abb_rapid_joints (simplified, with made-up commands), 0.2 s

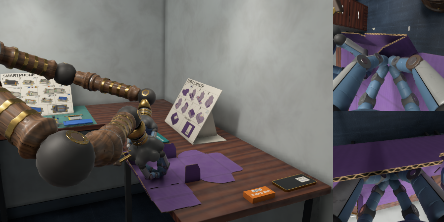R joints 57 64 -103 111 41 -65 24, 715 -174 18, 46 17 -87, 66 59 47, 0, tips 0 -7 173, 9 2 175, 0 11 177, -10 2 176. L joints 23 69 -93 68 116 -73 -15, 682 -62 49, -38 -58 -72, -68 70 -21, 5, tips 0 12 179, 13 0 179, 0 -12 180, -14 0 180. Torso joints 346. Base. Camera 260 -1126 538, 44 86 -25, 89 -45 1
T_ROB_R: MoveAbsJ [56.6,64.1,-103.3,111.2,41.3,-65.3,23.9], v10, fine, tool0;
T_ROB_R: g_MoveTo 0.0;
T_ROB_R: Set_thumb [0.0,-6.8,173.4];
T_ROB_R: Set_index [8.9,2.1,175.4];
T_ROB_R: Set_middle [-0.4,11.2,176.9];
T_ROB_R: Set_ring [-9.8,1.7,176.0];
T_ROB_L: MoveAbsJ [23.3,69.0,-92.6,67.5,115.8,-73.4,-15.3], v10, fine, tool0;
T_ROB_L: g_MoveTo 4.8;
T_ROB_L: Set_thumb [0.0,12.0,179.3];
T_ROB_L: Set_index [12.9,0.1,179.2];
T_ROB_L: Set_middle [-0.4,-12.4,179.8];
T_ROB_L: Set_ring [-13.6,0.1,179.8];
Set_torso [345.8];
Set_base [0.0,0.0,0.0];

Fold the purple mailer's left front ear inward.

T_ROB_R: MoveAbsJ [56.2,63.7,-103.7,110.2,40.8,-64.8,23.8], v30, fine, tool0;
T_ROB_R: Set_thumb [0.0,10.1,162.0];
T_ROB_R: Set_index [-24.0,0.2,149.9];
T_ROB_R: Set_middle [-0.2,-24.0,150.2];
T_ROB_R: Set_ring [22.6,-0.4,150.4];
T_ROB_L: MoveAbsJ [26.1,70.1,-93.0,73.5,112.6,-69.5,-12.2], v150, fine, tool0;
T_ROB_L: g_MoveTo 3.1;
T_ROB_L: Set_thumb [0.0,11.6,179.1];
T_ROB_L: Set_index [11.3,-0.4,178.9];
T_ROB_L: Set_middle [-0.4,-11.4,179.4];
T_ROB_L: Set_ring [-12.0,-0.2,179.1];
Set_base [0.1,0.0,0.0];
